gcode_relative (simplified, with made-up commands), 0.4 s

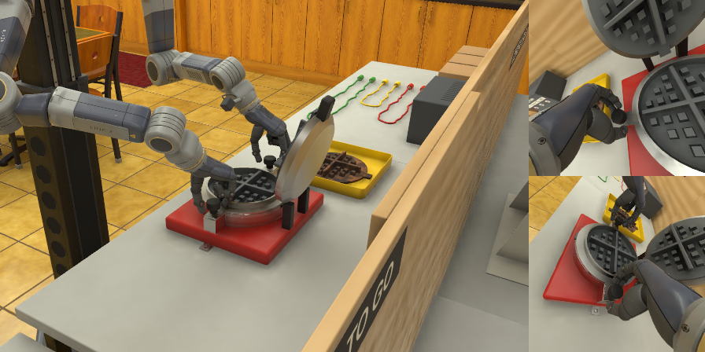R 497 -129 900, 0 -1 -100, 32 95 -1, 36, tips 15 21 124, 24 73 126, 6 72 125, -10 40 66, -21 39 60. L 498 128 902, 0 0 -100, -95 -30 0, 36, tips 15 -21 125, 24 -72 125, 6 -72 125, -10 -40 66, -21 -39 59. Base. Camera 1051 -922 1484, -42 78 -47, 87 49 3

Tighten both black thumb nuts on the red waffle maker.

T1 G91 G1 X1.3 Y0.8 Z0.3 A0.1 B0.4 C46.4 S26.7
T1 M100 (thumb) -0.1 4.2 0.0
T1 M100 (index) 0.0 -6.0 -1.0
T1 M100 (middle) 0.1 -5.6 0.1
T2 G91 G1 X1.1 Y0.4 Z-0.4 A-0.2 B-0.1 C46.2 S25.8
T2 M100 (thumb) 0.1 -5.9 0.0
T2 M100 (index) 0.0 4.1 0.0
T2 M100 (middle) 1.0 4.1 0.0
